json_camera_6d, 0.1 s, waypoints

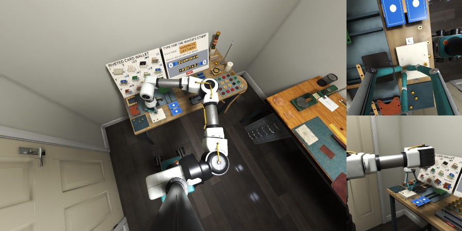R -156 -37 1001, 0 36 93, -31 89 -34, 13, tips 0 -13 199, 11 6 199, -11 6 199. Camera 969, 0 -36 -93
{"arm": {"position": [-0.156, -0.037, 1.001], "rotation": [0.952, 0.286, -0.111, -0.306, 0.888, -0.344], "gripper": 0.013, "thumb": [0.000, -0.013, 0.199], "index": [0.011, 0.006, 0.199], "middle": [-0.011, 0.006, 0.199]}}

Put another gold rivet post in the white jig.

{"arm": {"position": [-0.097, -0.002, 0.981], "rotation": [0.907, 0.420, -0.027, -0.415, 0.883, -0.217], "gripper": 0.012, "thumb": [0.000, -0.013, 0.199], "index": [0.012, 0.006, 0.200], "middle": [-0.010, 0.006, 0.199]}}
